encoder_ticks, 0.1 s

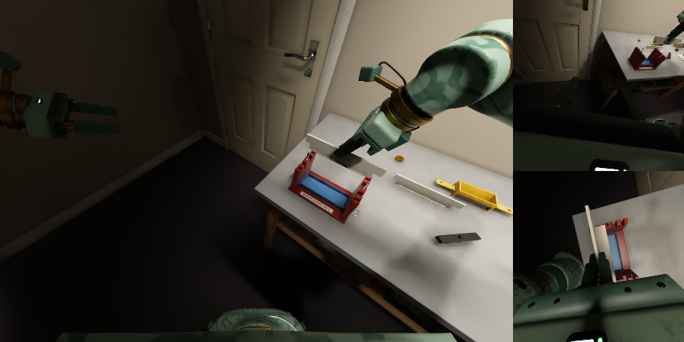R joints 93 60 -66 125 -120 100 -16, 464 -195 218, 26 32 -91, 76 -65 -1, 4. L joints 77 83 -62 97 -57 63 -79, 539 350 251, 47 -77 -44, -86 -52 -1, 70. Torso joints 258. Base. Head 0 50. Camera 177 0 488, 64 0 -77, 0 -100 0
3107,2732,1302,3472,683,3184,1869,4,2925,2987,1345,3150,1397,2760,1147,70,258,0,0,2048,2049,2616

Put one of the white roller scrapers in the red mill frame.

3028,2741,1277,3489,635,3107,1898,0,2925,2988,1345,3151,1398,2759,1147,70,258,0,0,2048,2049,2616
